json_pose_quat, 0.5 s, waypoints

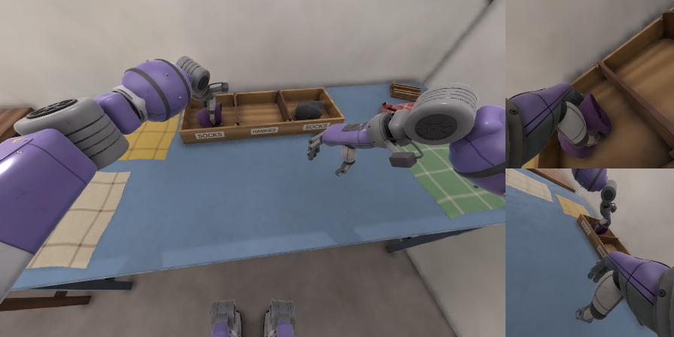R 451 -191 102, 0 0 -100, 70 72 0, 62, tips 15 8 125, 21 86 125, 4 86 126, -13 86 122. L 732 153 35, -7 -1 -100, -99 -10 7, 35, tips 15 -22 124, 21 -72 125, 4 -72 125, -13 -71 121. Base. Head 0 54. Camera 179 0 452, 59 0 -81, 0 -100 0
{"right": {"position": [0.451, -0.191, 0.102], "rotation": [0.001, -0.375, -0.927, 0.002], "gripper": 0.062, "thumb": [0.015, 0.008, 0.125], "index": [0.021, 0.086, 0.125], "middle": [0.004, 0.086, 0.126], "ring": [-0.013, 0.086, 0.122]}, "left": {"position": [0.732, 0.153, 0.035], "rotation": [0.026, 0.742, -0.670, -0.022], "gripper": 0.035, "thumb": [0.015, -0.022, 0.124], "index": [0.021, -0.072, 0.125], "middle": [0.004, -0.072, 0.125], "ring": [-0.013, -0.071, 0.121]}, "base": [0.000, 0.000, 0.000], "head": [-0.001, 0.943]}

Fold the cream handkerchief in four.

{"right": {"gripper": 0.063}, "left": {"position": [0.733, 0.153, 0.035], "gripper": 0.043, "thumb": [0.015, -0.018, 0.124], "index": [0.021, -0.076, 0.125], "middle": [0.004, -0.076, 0.125], "ring": [-0.013, -0.076, 0.121]}, "head": [-0.002, 0.942]}
